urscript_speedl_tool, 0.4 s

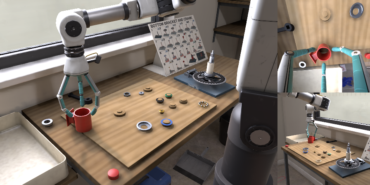R -199 444 722, 0 100 0, 17 0 -99, 70, tips 0 -41 199, 36 21 199, -35 21 199. Base. Camera 532, 0 46 89, 100 0 0

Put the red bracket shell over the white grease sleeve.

speedl(in_tool([-0.001, 0.000, 0.019, 0.00, 0.00, 0.00]), a=5)
rq_move(153)
set_thumb([0.000, 0.000, 0.000])
set_index([0.000, 0.000, 0.000])
set_middle([0.000, 0.000, 0.000])
set_base([0.000, 0.000, 0.000])
